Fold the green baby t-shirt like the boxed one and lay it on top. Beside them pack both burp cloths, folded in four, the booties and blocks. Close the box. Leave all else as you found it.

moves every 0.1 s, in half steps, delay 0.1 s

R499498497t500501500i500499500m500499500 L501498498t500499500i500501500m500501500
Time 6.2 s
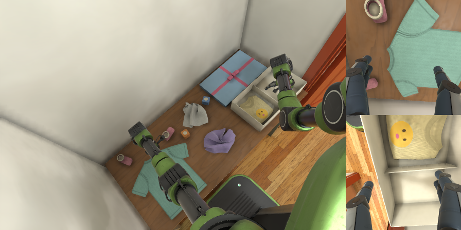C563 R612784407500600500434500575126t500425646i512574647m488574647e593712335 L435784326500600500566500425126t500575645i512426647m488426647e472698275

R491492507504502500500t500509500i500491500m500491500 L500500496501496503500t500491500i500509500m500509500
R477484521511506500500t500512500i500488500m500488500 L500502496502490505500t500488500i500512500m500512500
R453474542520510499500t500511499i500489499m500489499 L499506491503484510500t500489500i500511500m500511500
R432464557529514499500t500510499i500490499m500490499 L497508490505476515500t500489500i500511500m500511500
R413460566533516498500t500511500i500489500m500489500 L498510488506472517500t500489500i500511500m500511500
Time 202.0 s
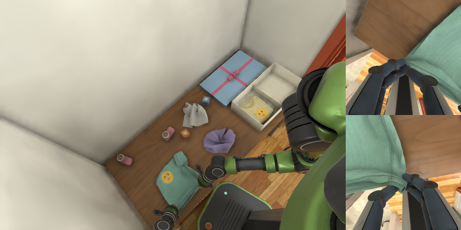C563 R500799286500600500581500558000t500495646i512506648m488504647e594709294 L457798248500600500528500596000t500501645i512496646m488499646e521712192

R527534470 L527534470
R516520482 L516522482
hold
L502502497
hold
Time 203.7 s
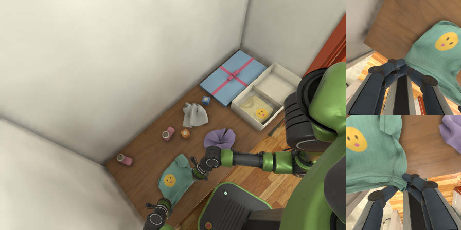C563 R491778296499600499581501558000t500495646i512506648m488504647e590711290 L448778258500600499528501596000t500501645i512496646m488499646e515713194

R452422554 L452422554
R451424556 L451422556
R448428559 L448428559
R446434562 L443434562
R441446568 L440446567
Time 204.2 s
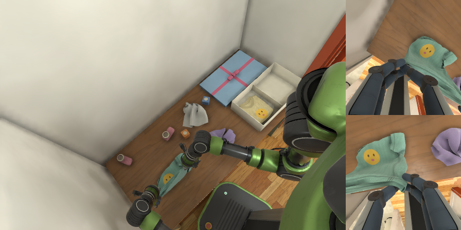C563 R482764307499600499581501558000t500495646i512506648m488504647e579713290 L439764269500600499528501596000t500501645i512496646m488499646e505715201

R439458572 L436456572
R434468575 L435468574
R434474575 L434474575
R436480572 L437482570
R444486565 L442486564
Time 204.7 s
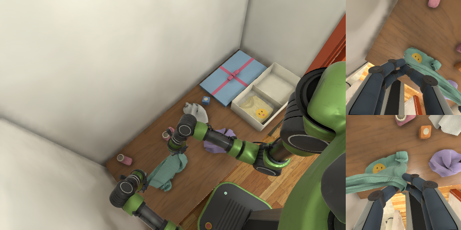C563 R468756323500600499581500558000t500495646i512506648m488504647e561715296 L424756284500600499528501596000t500501645i512496646m488499646e488714214

R455490554 L453490552
R466494539 L466494539
R480496523 L480496523
hold
hold
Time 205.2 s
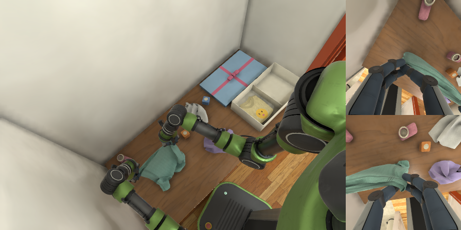C563 R459755333500600499581500558000t500495646i512506648m488504647e549714302 L416755294500600499528501596000t500501645i512496646m488499646e477710223

R501498498
hold
hold
hold
hold
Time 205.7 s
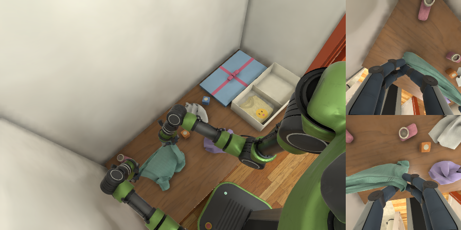C563 R459754333500600500581500558000t500495646i512506648m488504647e548714303 L416755294500600499528501596000t500501645i512496646m488499646e477710223

hold
hold
hold
hold
R495478506 L495478506
R489454514 L488454513
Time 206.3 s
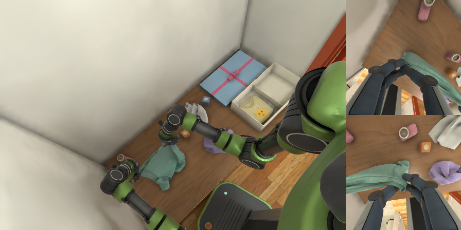C563 R459754333500600500581500558000t500495646i512506648m488504647e548714303 L416754294500600499528501596000t500501645i512496646m488499646e477710223

R480420523 L479420524
R476400529 L474400528
R473386532 L472386531
R472382534 L472382531
R473378532 L474380531
